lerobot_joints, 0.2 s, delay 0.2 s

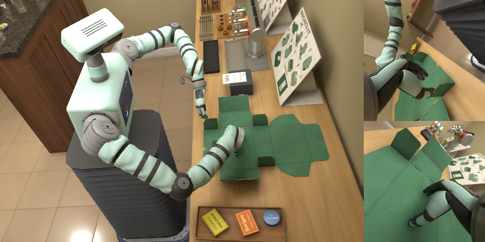R joints 55 31 -55 82 90 -63 -10, 502 -21 14, 1 1 -100, 26 97 1, 73, tips 12 -4 104, 18 82 106, 2 82 104. L joints 57 64 -62 128 91 -58 -6, 371 98 115, 18 -1 -98, 3 100 0, 32, tips 13 -17 104, 18 -61 105, 4 -62 105. Torso joints 256. Base. Camera 490 -917 1116, -15 69 -71, 98 4 -18
{"right_j1.pos": 54.8, "right_j2.pos": 31.4, "right_j3.pos": -55.1, "right_j4.pos": 82.2, "right_j5.pos": 89.7, "right_j6.pos": -62.9, "right_j7.pos": -10.1, "right_grip.pos": 91, "right_thumb_x.pos": 11.7, "right_thumb_y.pos": -3.8, "right_thumb_z.pos": 104.4, "right_index_x.pos": 17.6, "right_index_y.pos": 82.1, "right_index_z.pos": 105.9, "right_middle_x.pos": 2.0, "right_middle_y.pos": 81.8, "right_middle_z.pos": 104.2, "left_j1.pos": 57.5, "left_j2.pos": 64.0, "left_j3.pos": -61.7, "left_j4.pos": 128.4, "left_j5.pos": 91.3, "left_j6.pos": -57.7, "left_j7.pos": -5.9, "left_grip.pos": 39, "left_thumb_x.pos": 12.9, "left_thumb_y.pos": -17.4, "left_thumb_z.pos": 104.1, "left_index_x.pos": 17.8, "left_index_y.pos": -61.3, "left_index_z.pos": 105.1, "left_middle_x.pos": 3.6, "left_middle_y.pos": -61.7, "left_middle_z.pos": 105.0, "t1.pos": 255.8, "forward.pos": 0.0, "left.pos": 0.0, "turn_left.pos": 0.0}

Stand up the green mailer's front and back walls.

{"right_j1.pos": 54.3, "right_j2.pos": 31.0, "right_j3.pos": -55.3, "right_j4.pos": 81.2, "right_j5.pos": 89.8, "right_j6.pos": -62.7, "right_j7.pos": -11.2, "right_grip.pos": 89, "right_thumb_x.pos": 12.6, "right_thumb_y.pos": -1.8, "right_thumb_z.pos": 104.8, "right_index_x.pos": 17.8, "right_index_y.pos": 81.5, "right_index_z.pos": 105.9, "right_middle_x.pos": 3.7, "right_middle_y.pos": 82.0, "right_middle_z.pos": 105.4, "left_j1.pos": 53.8, "left_j2.pos": 61.2, "left_j3.pos": -63.2, "left_j4.pos": 124.0, "left_j5.pos": 87.5, "left_j6.pos": -55.2, "left_j7.pos": -9.9, "left_grip.pos": 26, "left_thumb_x.pos": 13.0, "left_thumb_y.pos": -22.5, "left_thumb_z.pos": 104.1, "left_index_x.pos": 17.8, "left_index_y.pos": -55.5, "left_index_z.pos": 105.1, "left_middle_x.pos": 3.7, "left_middle_y.pos": -54.4, "left_middle_z.pos": 105.1, "t1.pos": 255.3, "forward.pos": 0.1, "left.pos": -0.1, "turn_left.pos": 0.0}
